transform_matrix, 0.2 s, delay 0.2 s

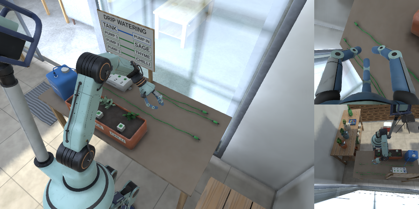R 461 -93 929, 2 -71 -70, -2 70 -71, 30, tips 0 -23 147, 20 11 147, -20 12 147. Base. Camera -181 -505 1855, 53 35 -77, 55 -83 0
matrix: -1.000 -0.024 0.018 0.461 -0.030 0.699 -0.714 -0.093 0.005 -0.715 -0.700 0.929; gripper: 0.030; thumb: 0.000 -0.023 0.147; index: 0.020 0.011 0.147; middle: -0.020 0.012 0.147
base: 0.000 0.000 0.000

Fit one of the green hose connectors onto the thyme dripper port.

matrix: -0.999 -0.022 0.026 0.487 -0.034 0.696 -0.717 -0.162 -0.002 -0.718 -0.696 0.904; index: 0.020 0.012 0.147; middle: -0.021 0.011 0.147
